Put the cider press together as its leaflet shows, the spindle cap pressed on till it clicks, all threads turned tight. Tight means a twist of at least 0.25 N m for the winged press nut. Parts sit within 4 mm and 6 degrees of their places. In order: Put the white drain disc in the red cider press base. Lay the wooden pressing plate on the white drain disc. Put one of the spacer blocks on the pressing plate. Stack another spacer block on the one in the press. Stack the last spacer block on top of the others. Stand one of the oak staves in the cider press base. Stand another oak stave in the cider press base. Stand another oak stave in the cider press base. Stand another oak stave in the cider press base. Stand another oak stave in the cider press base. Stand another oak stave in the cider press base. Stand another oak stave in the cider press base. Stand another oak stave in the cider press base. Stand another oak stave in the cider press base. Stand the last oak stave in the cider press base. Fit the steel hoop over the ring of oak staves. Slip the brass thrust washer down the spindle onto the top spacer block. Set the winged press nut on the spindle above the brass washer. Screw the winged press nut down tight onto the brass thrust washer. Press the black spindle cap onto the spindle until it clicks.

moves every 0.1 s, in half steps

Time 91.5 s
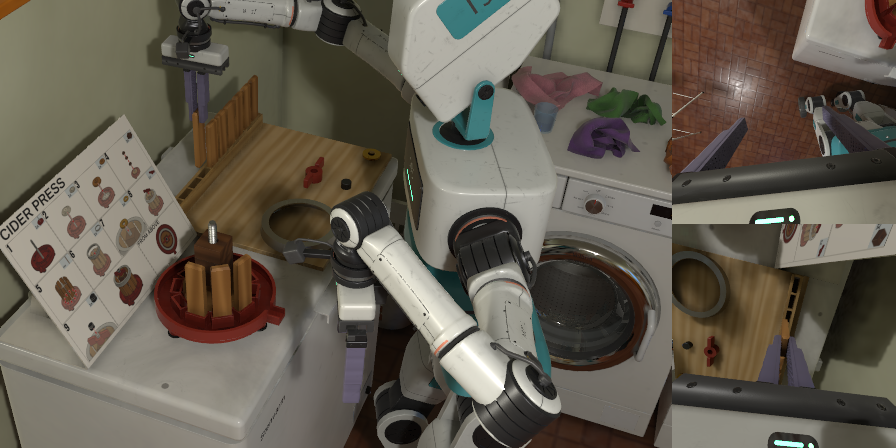C538 R431761663500600500403500525010e502709684 L510750482500600500494500600128e559712433

R495494393500472500500
R494500388500472500500
R494500388498472499500
R494498388498470499500
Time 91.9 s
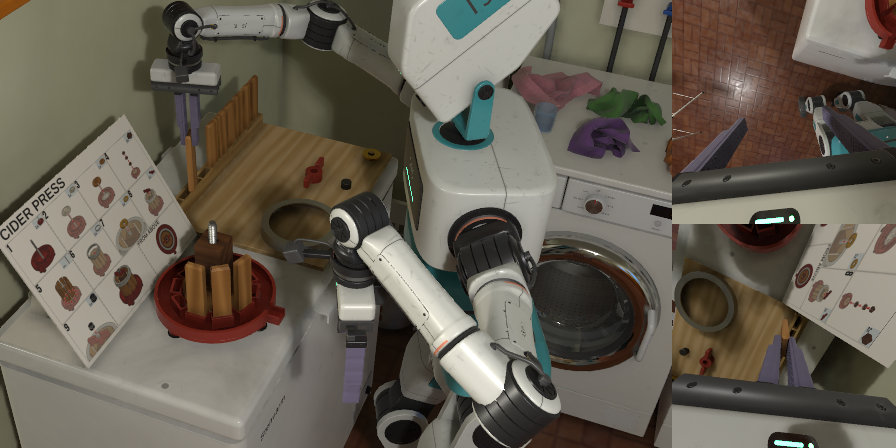C538 R430761639500600501400500504010e495708675 L510750482500600500494500600128e559712433

R494498388499470502500
R496498389499472502500e469488443
R496498389498472499500
R493498390498472499500
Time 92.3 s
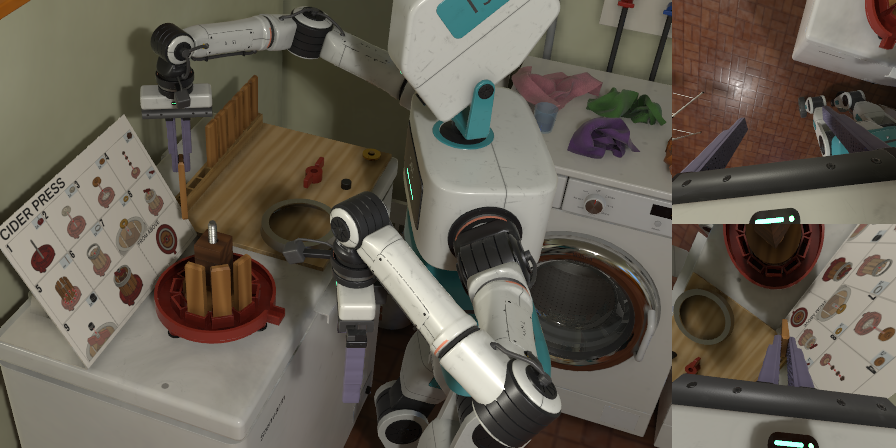C538 R429760614500600500402500482010e488706662 L510750482500600500494500600128e559712433

R494500388499470502500
R496498389499470502500
R495498391500472500500
R497500392500474500500
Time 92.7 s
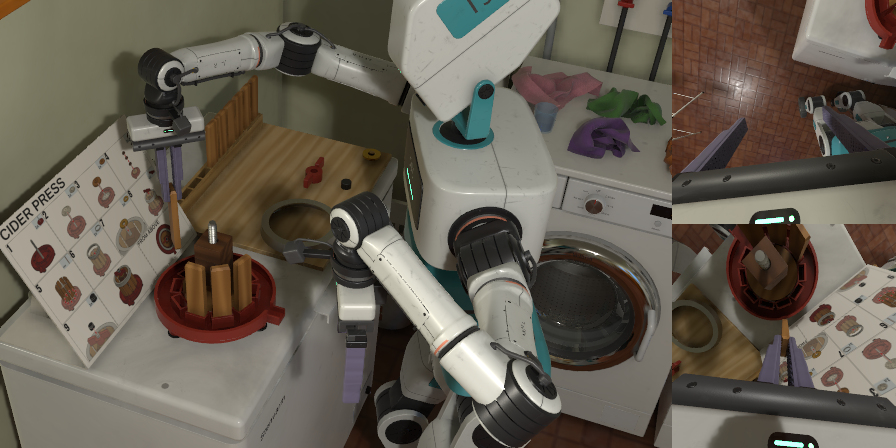C538 R428760590501600500408501461010e482706643 L510750482500600500494500600128e559712433

R503502394499476502500
R511502399499478502500
R519504407499482502500
R527508414499486502500
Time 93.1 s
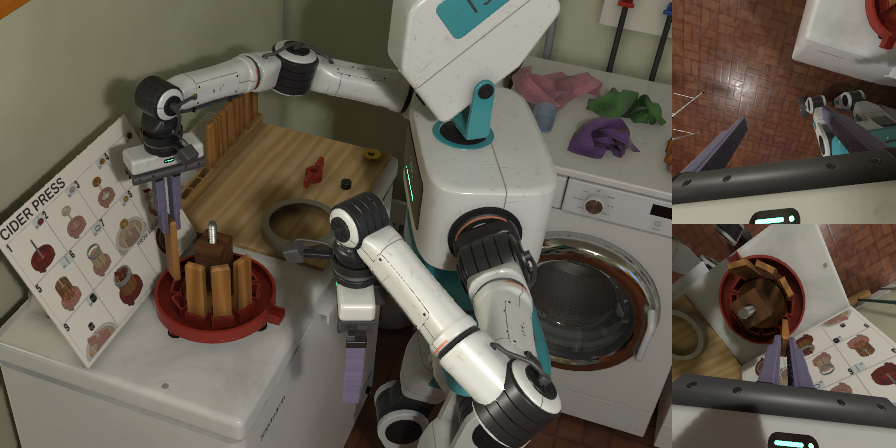C538 R431761569500600500415500447010e481706625 L510750482500600500494500600128e559712433

R526514433499490502500
R518522460
R509520482498498499500
R502512494
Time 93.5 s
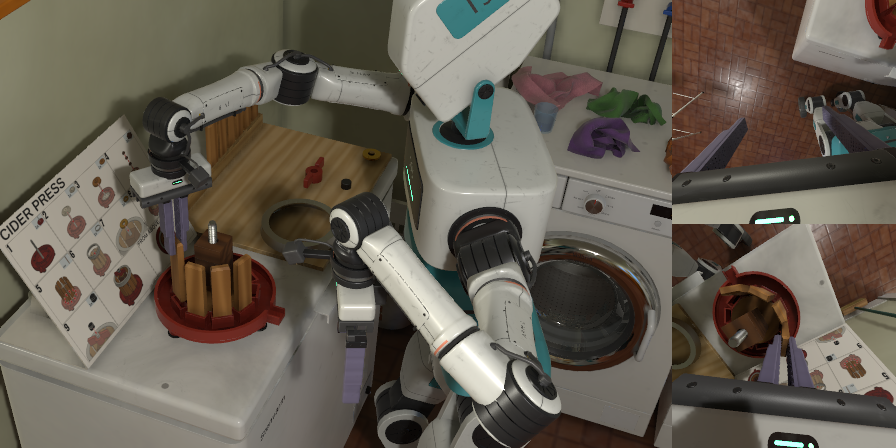C538 R434765561499600500417499444010e481708619 L510750482500600500494500600128e559712433

R501502498
hold
hold
R500508500
R502518501500498500500
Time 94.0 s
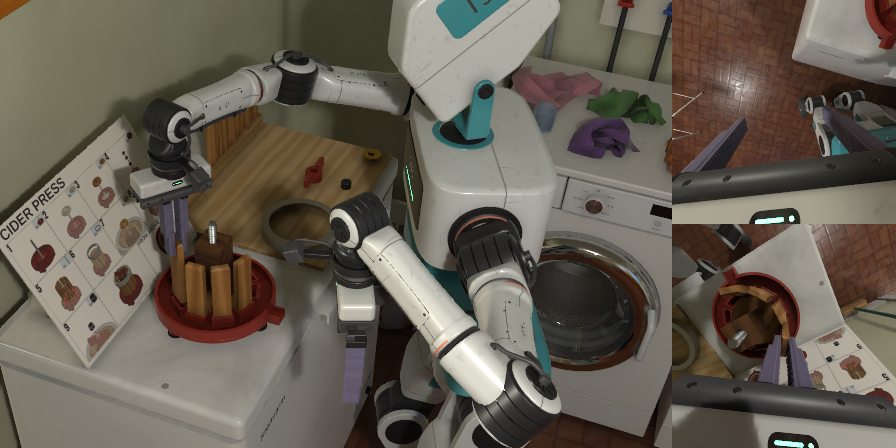C538 R434766561499600500417499444010e481708619 L510750482500600500494500600128e559712433

R502526501
R500526500
R500526500
R500524500
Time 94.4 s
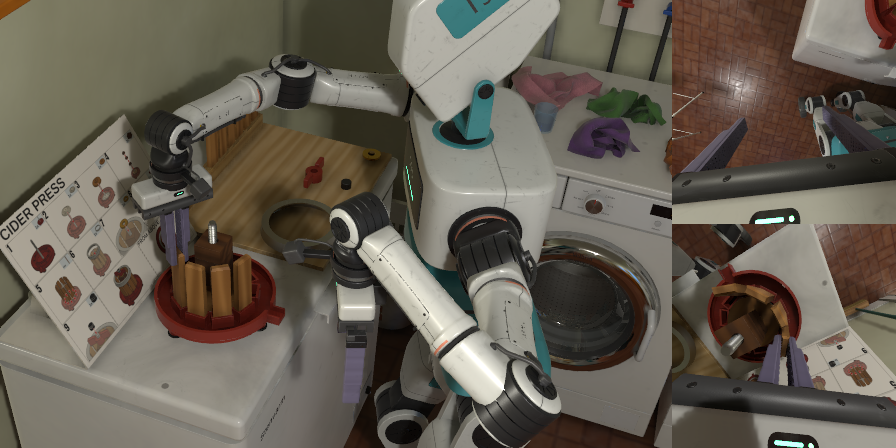C538 R434771561499600500417499444010e481711620 L510750482500600500494500600128e559712433

R500514500
hold
hold
R500500500500500500521
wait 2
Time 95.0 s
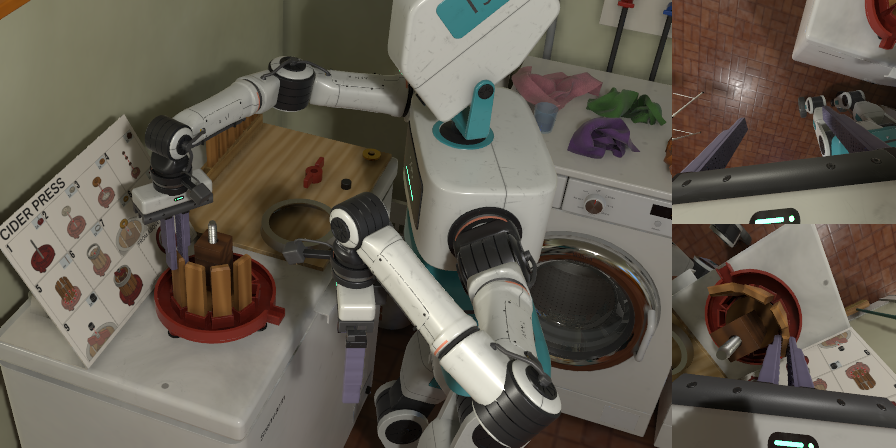C538 R434773561499600500417499444010e480712621 L510750482500600500494500600128e559712433

hold
hold
hold
R500496500
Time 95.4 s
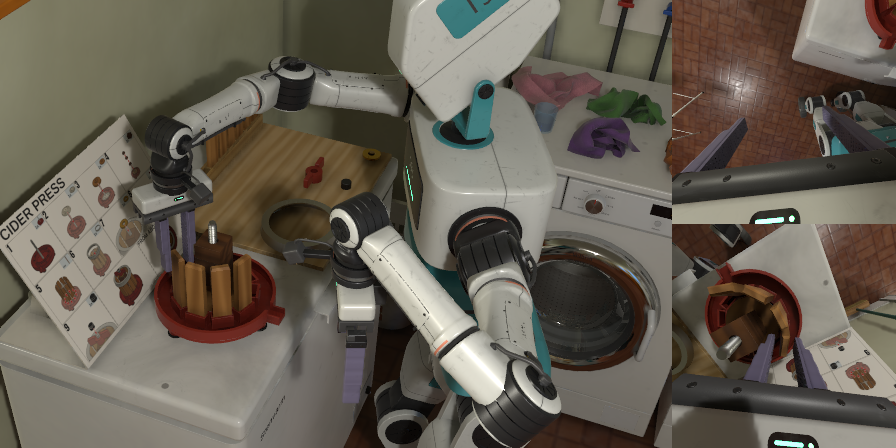C538 R434773561499600500417499444031e480712621 L510750482500600500494500600128e559712433

R500478500
R500458500
R501442503
R499440513501504498500
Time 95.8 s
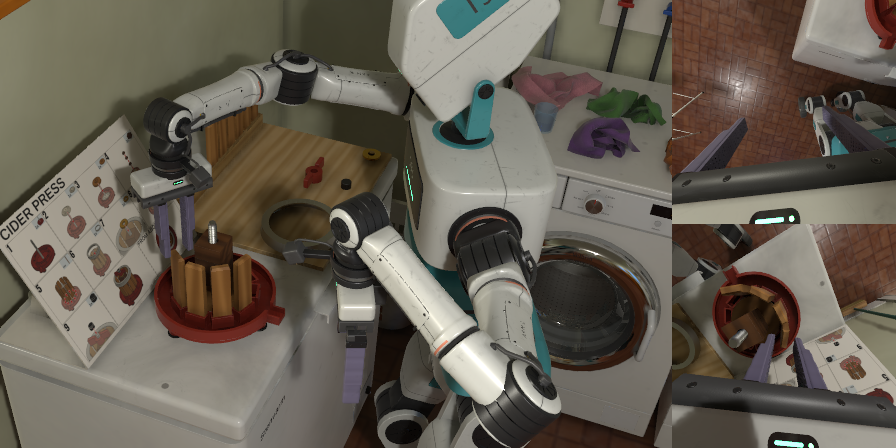C538 R434763561499600500417499444031e481708620 L510750482500600500494500600128e559712433

R500458543501510498500
R501480574500516500500
R499494596500520500500
R500500605500522500500
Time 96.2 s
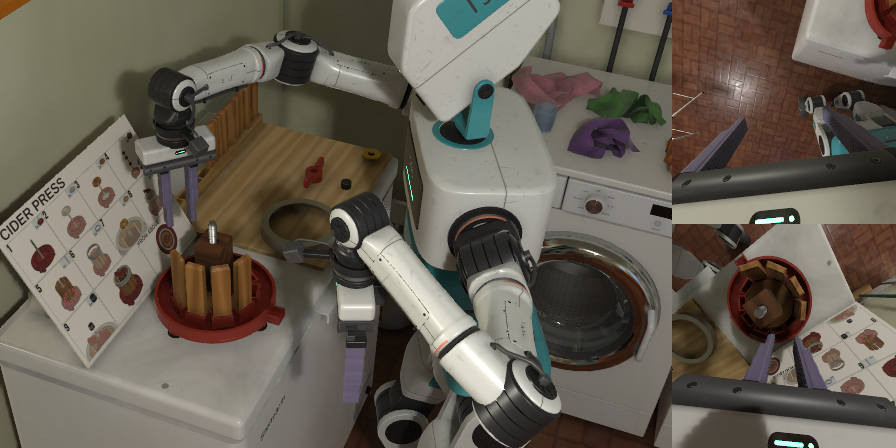C538 R434759578499600500411499455031e481705633 L510750482500600500494500600128e559712433

R501504608501524498500
R501504608501524498500e516500590
R501504608501524498500e522498586
R502502606500524500500
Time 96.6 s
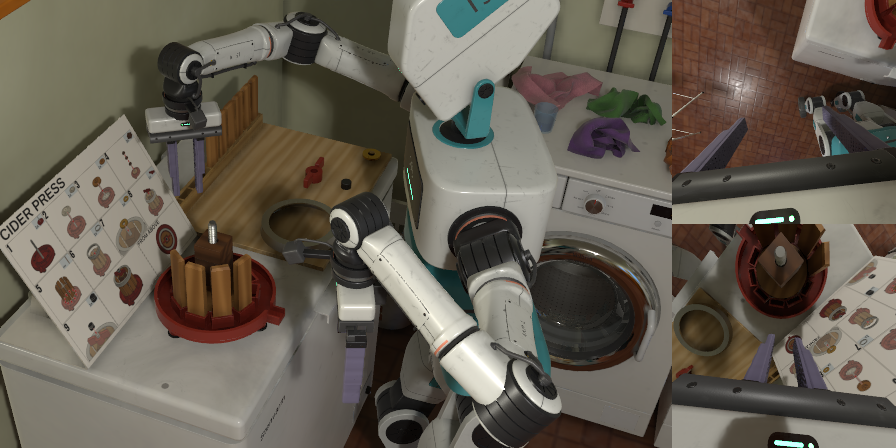C538 R434760602499600500404499472031e485705654 L510750482500600500494500600128e559712433

R502504606501524498500
R501504608501524498500
R501504608501524498500
R501504608500524500500
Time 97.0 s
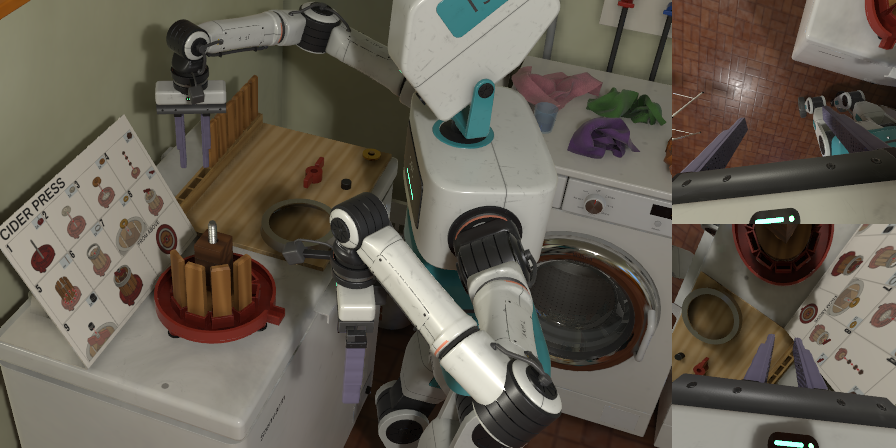C538 R435761625500600499401500490031e492707670 L510750482500600500494500600128e559712433

R501504608502524501500
R501504608503524499500
R501502608501524498500
R501502608500524500500
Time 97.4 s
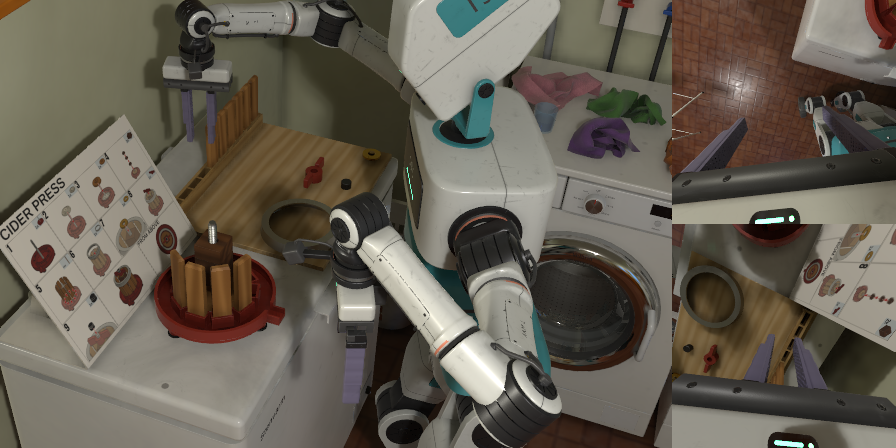C538 R435762649500600500400500508031e499709681 L510750482500600500494500600128e559712433

R499504607500524500500e534502535
R500504605500524500500
R500504605502522501500
R502508604503522499500
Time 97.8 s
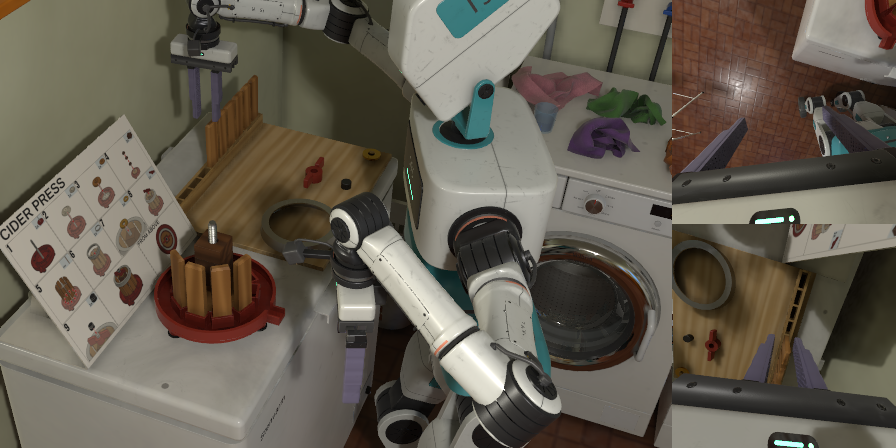C538 R435762672500600500403500525031e506711688 L510750482500600500494500600128e559712433

R502526589503520499500
R500544566502514501500
R499560536502508501500
R500566511
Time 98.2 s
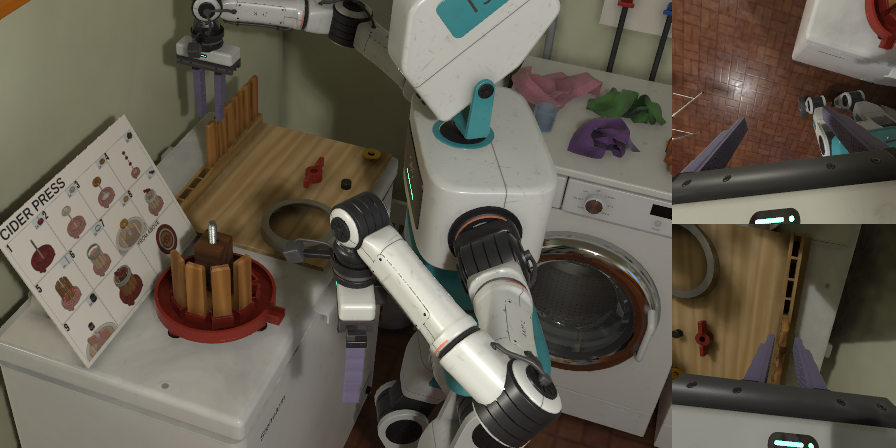C538 R435773684500600500406500534031e509714691 L510750482500600500494500600128e559712433

R498556499
R499540497
R500520500
hold
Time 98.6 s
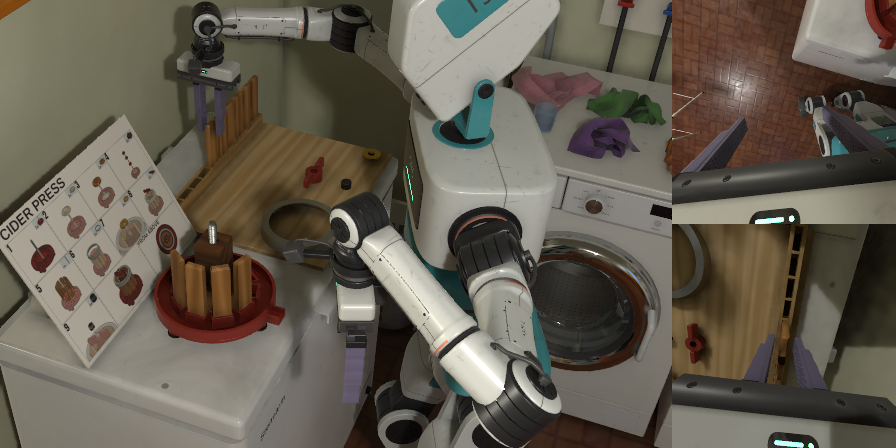C538 R435780684500600500406500534031e509718692 L510750482500600500494500600128e559712433

R500500500
hold
R501500498500500500468
hold
R500500500
hold
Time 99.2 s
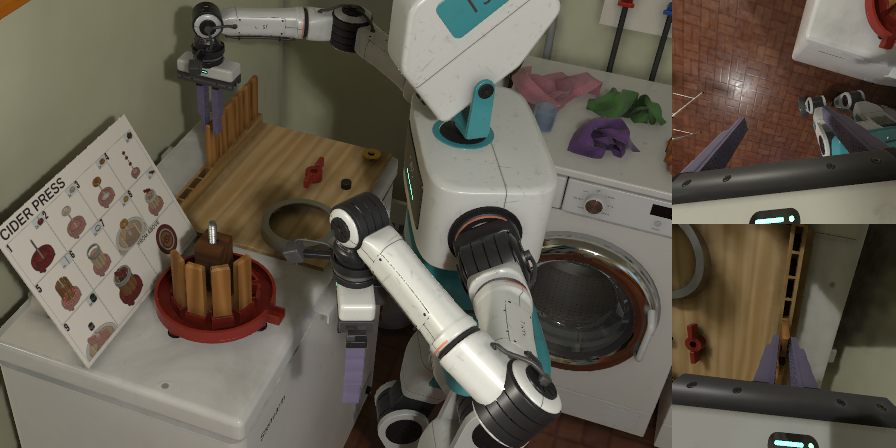C538 R435780683500600500406500534011e510718692 L510750482500600500494500600128e559712433

hold
hold
R500496500
R500480500
R500458500
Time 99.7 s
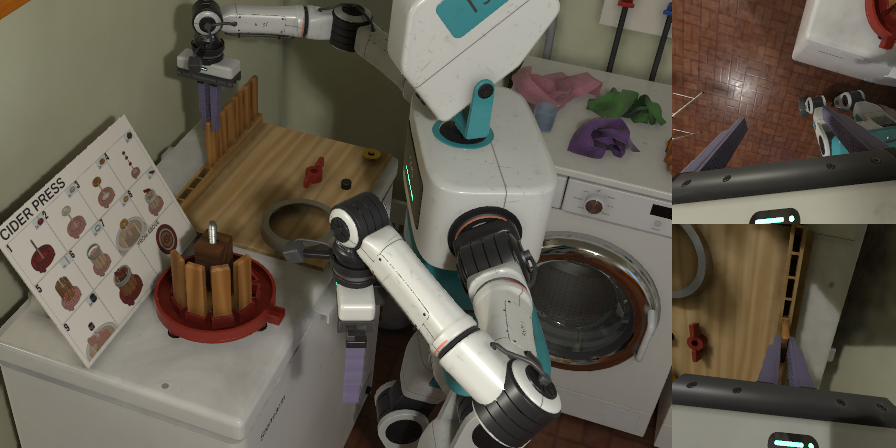C538 R435777684500600500406500534010e509717692 L510750482500600500494500600128e559712433

R500442500
R500434496
R505438483500498500500
R512448464500496500500e503472497
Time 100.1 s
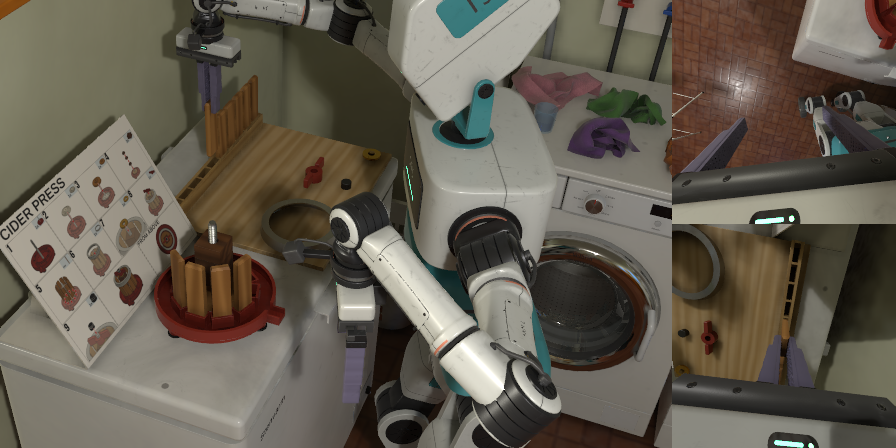C538 R436764681500600500406500533010e509713691 L510750482500600500494500600128e559712433

R522466433500494500500e504478500
R529484410500492500500e502494501
R530496400499492497500e499498497
R533500399499492497500
